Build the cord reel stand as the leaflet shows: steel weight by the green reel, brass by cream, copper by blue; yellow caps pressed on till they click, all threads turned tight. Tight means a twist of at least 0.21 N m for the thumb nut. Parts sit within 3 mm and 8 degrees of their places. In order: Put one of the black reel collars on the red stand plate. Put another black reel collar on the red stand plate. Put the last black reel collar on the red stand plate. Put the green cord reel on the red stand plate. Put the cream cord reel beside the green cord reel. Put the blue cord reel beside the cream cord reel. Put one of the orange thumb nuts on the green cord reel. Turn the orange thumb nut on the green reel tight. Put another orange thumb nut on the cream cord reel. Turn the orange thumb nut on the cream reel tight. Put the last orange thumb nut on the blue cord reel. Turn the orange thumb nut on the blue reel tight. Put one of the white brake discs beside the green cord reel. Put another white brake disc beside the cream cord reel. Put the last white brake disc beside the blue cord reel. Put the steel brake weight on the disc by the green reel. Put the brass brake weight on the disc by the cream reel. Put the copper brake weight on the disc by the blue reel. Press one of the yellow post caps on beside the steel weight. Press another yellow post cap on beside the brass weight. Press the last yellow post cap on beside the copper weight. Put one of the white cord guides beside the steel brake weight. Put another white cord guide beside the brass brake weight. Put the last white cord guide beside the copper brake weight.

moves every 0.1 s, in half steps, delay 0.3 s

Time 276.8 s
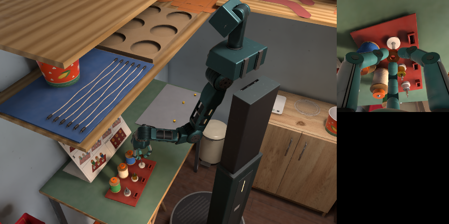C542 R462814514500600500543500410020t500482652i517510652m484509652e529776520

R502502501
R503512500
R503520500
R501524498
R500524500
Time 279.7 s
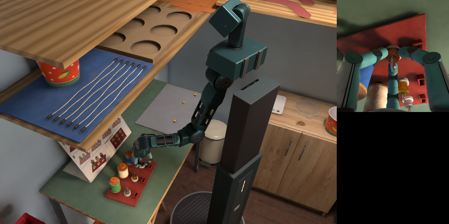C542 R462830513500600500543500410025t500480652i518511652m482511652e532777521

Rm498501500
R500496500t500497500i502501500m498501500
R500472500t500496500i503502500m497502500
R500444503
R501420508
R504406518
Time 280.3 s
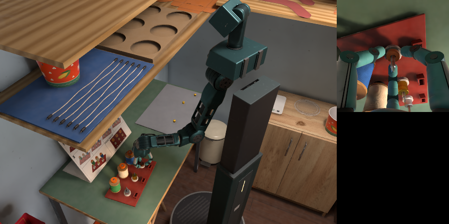C542 R462829513500600500543500410034t500475652i522513652m479512652e532777521

R508404533
R513414551501502498500
R518438574
R521462591500502500500
R525488602500504500500
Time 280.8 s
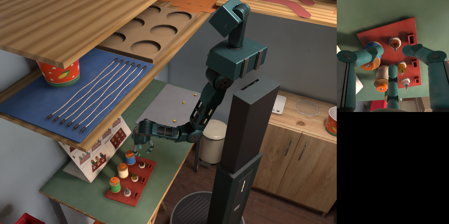C542 R464806518499600500543500410039t500472652i524514652m476514652e529776521

R528508601
R532520599501502498500
R534526596501502498500
R538530594
R541530594502502501500
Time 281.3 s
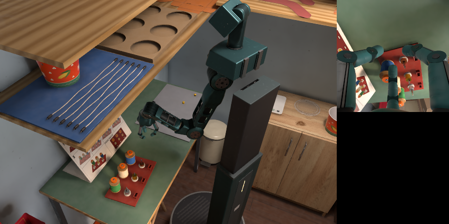C542 R470801543499600499541500409039t500472652i524514652m476514652e532778528

R545530592502504501500
R551530591
R556532587503502500500
R556532583503502500500
R560532580502504501500
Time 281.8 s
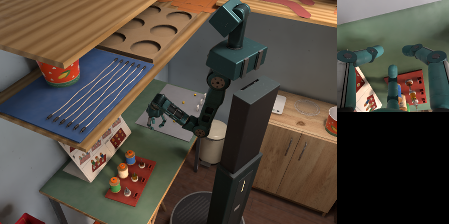C542 R481808569500600499539499408039t500472652i524514652m476514652e543780534

R562534579
R562536574
R562536572501502498500
R553534560
R540530546503502500500
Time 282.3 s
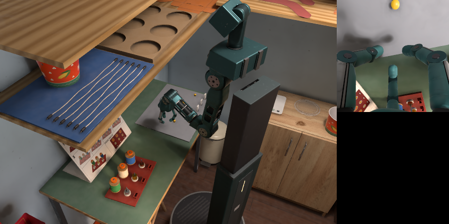C542 R497817591499600499537500407039t500472652i524514652m476514652e551781534

R526524529
R515518513
R506508505
hold
hold
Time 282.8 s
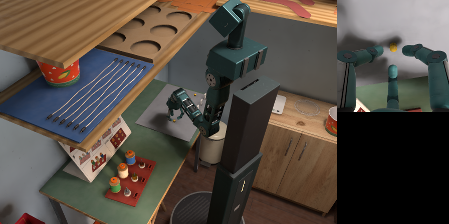C542 R508825603500600500536500407039t500472652i524514652m476514652e553781535

R498514499t500503500i498499500m502499500
R500528500t500505500i496498500m504498500
R500530500
R500524500t500505500i496498500m504498500
Rt500505500i496498500m504498500
